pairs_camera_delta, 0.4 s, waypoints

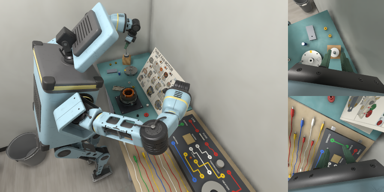R 172 104 959, -3 67 74, 48 -64 60, 42. L -147 -414 1399, -41 53 74, 25 -72 65, 30. Base. Camera 1794, 3 -66 -75

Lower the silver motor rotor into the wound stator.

R: position x=+0 y=+0 z=+0 | L: position x=-2 y=+34 z=+38 rotation rx=+0.2 ry=-0.2 rz=-0.2 | base forward=+0 left=+0 turn_left=+0.0
